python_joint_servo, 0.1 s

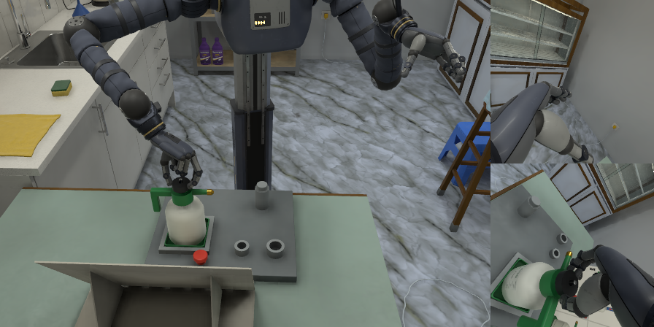R joints 48 76 -68 103 96 -38 -60, 499 -342 221, 28 -12 -95, 35 94 -2, 39, tips 14 21 124, 24 76 125, 6 74 125, -10 43 56, -22 42 51. L joints 28 25 -11 131 -2 -91 94, 577 255 480, 78 -36 -52, -48 -87 -12, 96, tips 15 12 123, 21 -106 124, 4 -106 125, -13 -107 122, -28 -104 102. Torso joints 902. Base. Camera 1365 -366 899, -79 18 -59, 23 97 -2
right.servo_j([0.837, 1.326, -1.184, 1.802, 1.683, -0.657, -1.056])
right.gripper.move(0.039)
right.move_thumb(0.014, 0.021, 0.124)
right.move_index(0.024, 0.076, 0.125)
right.move_middle(0.006, 0.074, 0.125)
right.move_ring(-0.010, 0.043, 0.056)
right.move_little(-0.022, 0.042, 0.051)
left.servo_j([0.495, 0.430, -0.190, 2.294, -0.031, -1.595, 1.633])
left.gripper.move(0.096)
left.move_thumb(0.015, 0.012, 0.123)
left.move_index(0.021, -0.106, 0.124)
left.move_middle(0.004, -0.106, 0.125)
left.move_ring(-0.013, -0.107, 0.122)
left.move_little(-0.028, -0.104, 0.102)
torso.move(0.902)
base.move(0.000, 0.000, 0.000)

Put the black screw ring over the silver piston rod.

right.servo_j([0.829, 1.345, -1.211, 1.897, 1.302, -0.575, -0.504])
right.gripper.move(0.024)
right.move_thumb(0.016, 0.040, 0.120)
right.move_index(0.022, 0.065, 0.123)
right.move_middle(0.006, 0.063, 0.122)
right.move_ring(-0.011, 0.043, 0.055)
left.servo_j([0.498, 0.429, -0.193, 2.291, -0.033, -1.596, 1.633])
base.move(0.000, 0.000, -0.001)
